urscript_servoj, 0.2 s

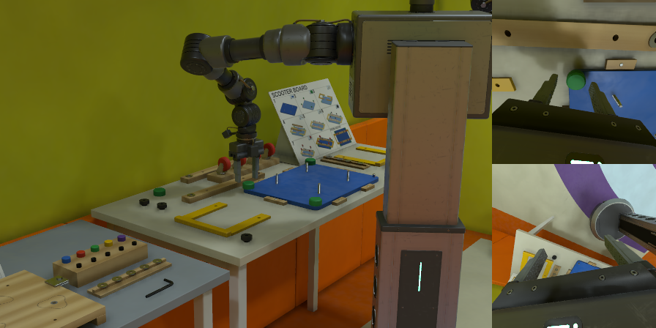R joints 128 34 -125 121 -65 20 -102, 462 -259 342, 0 0 -100, -100 -5 0, 110. L joints 75 74 -114 112 -55 -17 -16, 336 485 54, 0 0 -100, 66 -75 0, 60. Torso joints 854. Base. Camera -1859 338 727, 96 7 -28, 7 -100 0
servoj([2.2311, 0.5985, -2.1784, 2.1039, -1.1288, 0.3574, -1.7731]) # right
rq_move(0) # right
servoj([1.3176, 1.2904, -1.9974, 1.9494, -0.9587, -0.2970, -0.2717]) # left
rq_move(115) # left
set_torso([0.854])
set_base([0.000, 0.000, 0.0000])

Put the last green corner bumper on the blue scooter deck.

servoj([2.2316, 0.5968, -2.1774, 2.1048, -1.1289, 0.3577, -1.7706]) # right
servoj([1.3672, 1.3948, -1.9619, 1.9206, -1.0172, -0.2219, -0.2774]) # left
set_base([0.000, 0.000, 0.0002])
